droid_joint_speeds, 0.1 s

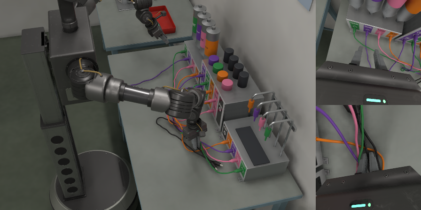R joints 87 30 -123 90 -63 -12 40, 538 -320 24, 8 -19 -98, -93 -36 -1, 8. L joints 112 45 -124 128 -59 -33 -13, 538 299 220, 57 0 -82, 0 -100 0, 34. Torso joints 783. Base. Camera 110 -1380 1420, 16 69 -70, 97 -23 -1

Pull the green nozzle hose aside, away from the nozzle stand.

[0.00, 0.00, 0.00, 0.00, 0.00, 0.00, 0.00, 0.96, 0.00, 0.00, 0.00, 0.00, 0.00, 0.00, 0.00, 0.69, 0.000, 0.000, 0.000, 0.00]
